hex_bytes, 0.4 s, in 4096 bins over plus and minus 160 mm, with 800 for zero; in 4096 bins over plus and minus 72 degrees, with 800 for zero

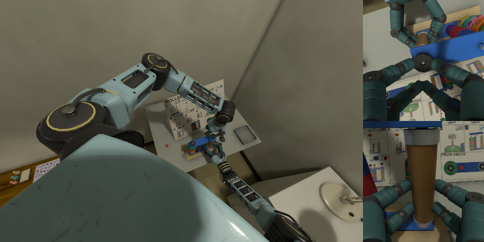R 177 716 279, -34 14 93, 94 0 35, 25, tips 19 -22 130, 19 20 130, -19 19 129, -19 -19 130. L 173 607 303, -1 100 8, -100 0 -8, 19, tips 19 17 129, 19 -18 130, -19 -6 131, -19 3 131. Base. Head 39 58. Camera 787, 0 85 53, 100 0 0

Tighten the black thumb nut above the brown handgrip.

800800800800800800E9B80080080080080080080080080080080080084F7437FB87A7FAD9FF78800800800800800800800800800800800800800800800800800
